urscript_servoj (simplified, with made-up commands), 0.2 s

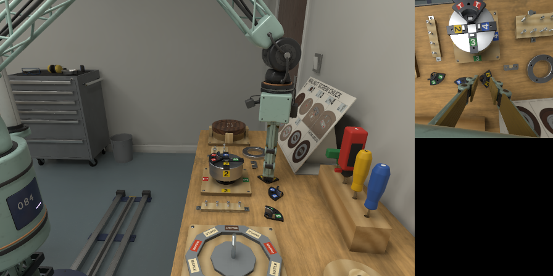R joints -5 48 89 0 43 -162, 892 82 43, 0 0 -100, 23 97 0, 36. Torso joints 153. Camera 730 -645 432, -4 93 -38, 100 5 0
servoj([-0.0943, 0.8322, 1.5551, 0.0033, 0.7533, -2.8208])
rq_move(203)
set_torso([0.153])

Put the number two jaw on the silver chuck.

servoj([-0.0977, 0.8435, 1.5566, -0.0095, 0.7413, -2.8080])
rq_move(220)
